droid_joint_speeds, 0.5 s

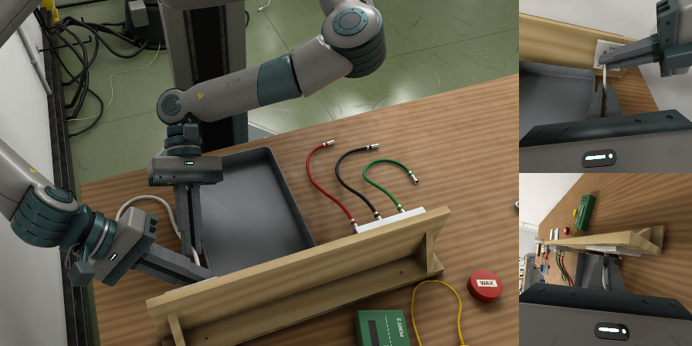R joints 72 46 -83 81 -62 44 -159, 741 -173 883, 27 73 -63, 4 -66 -75, 11. L joints 80 -5 -112 95 17 -84 133, 669 -175 861, 86 -13 -49, 5 -94 34, 6. Torso joints 679. Base. Camera 1097 -172 1578, -61 17 -77, 27 96 0

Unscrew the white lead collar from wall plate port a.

[0.49, -0.26, -0.51, 0.23, -0.88, 0.36, 0.90, 0.95, 0.00, 0.00, 0.00, 0.01, 0.00, -0.01, 0.00, 1.00, 0.000, 0.000, 0.000, 0.000]
